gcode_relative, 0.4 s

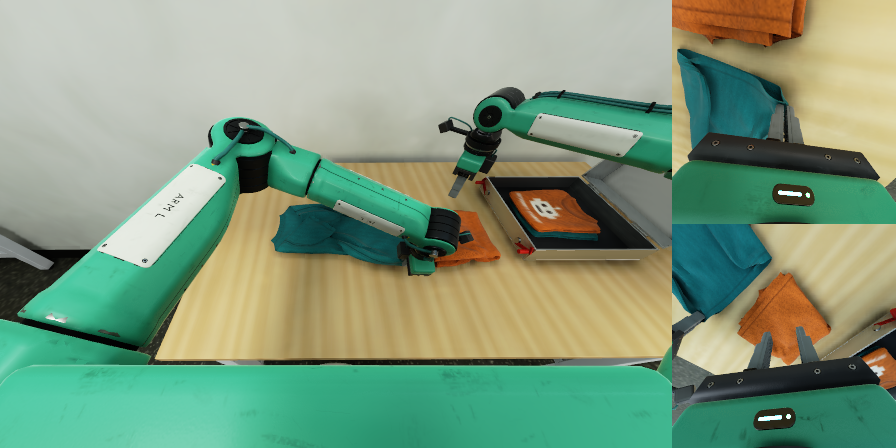R 601 -332 169, 0 0 -100, 81 -59 0, 36. L 444 -193 47, 26 0 -96, -96 2 -26, 3. Base. Head 0 50. Camera 132 -3 580, 64 0 -77, 0 -100 0

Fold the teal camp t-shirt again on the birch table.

T2 G91 G1 X35.5 Y-0.7 Z17.6 A0.2 B10.8 C0.0 S0.0
